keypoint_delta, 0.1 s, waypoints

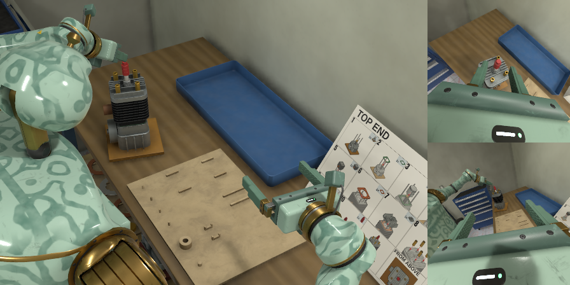R 110 720 770, -44 7 90, 90 9 43, 110. L -266 787 1307, 31 64 70, 92 -1 -40, 45. Base. Camera 1109, 0 64 77, 100 1 0

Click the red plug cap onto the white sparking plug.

done
